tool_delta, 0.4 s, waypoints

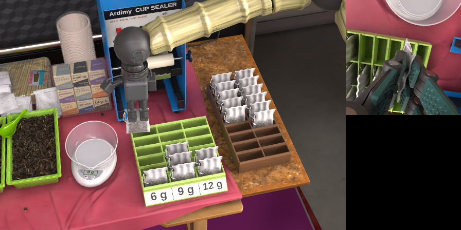R -112 1094 987, -2 100 1, -9 -1 100, 6. Base. Camera 1274, -2 74 67, 100 2 0

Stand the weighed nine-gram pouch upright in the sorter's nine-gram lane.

R407493502500499485498 B500500500
